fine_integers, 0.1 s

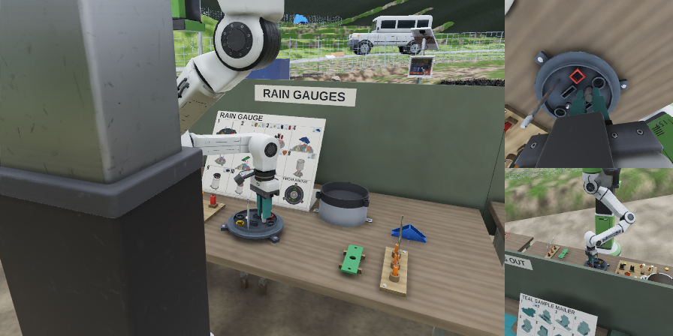R 593 53 50, -1 -1 -100, -56 -83 1, 17. Base. Camera -340 -272 548, 88 35 -33, 36 -93 0
59254,5253,5019,29991,-9136,-56,1653,0,0,0

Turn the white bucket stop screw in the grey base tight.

59193,5326,4997,27034,-16046,-17,1174,5,1,0
